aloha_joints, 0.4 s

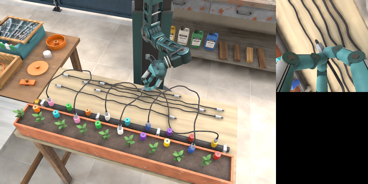R joints -34 -9 113 -76 -112 -90, 341 -39 81, 23 -49 -84, -10 85 -52, 0, tips 0 2 143, 10 6 151, -10 6 151. Torso joints 715. Base. Camera 1106 -78 982, -63 0 -78, 0 100 0
[-0.589, -0.156, 1.976, -1.332, -1.962, -1.570, 0.00, 0.000, 0.002, 0.143, 0.010, 0.006, 0.151, -0.010, 0.006, 0.151, 0.715, 0.000, 0.000, 0.000]

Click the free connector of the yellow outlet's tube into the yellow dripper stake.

[-0.432, 0.003, 2.268, -1.164, -1.961, -1.481, 0.34, 0.000, 0.023, 0.124, -0.033, -0.019, 0.099, 0.034, -0.019, 0.098, 0.715, 0.000, 0.000, 0.000]
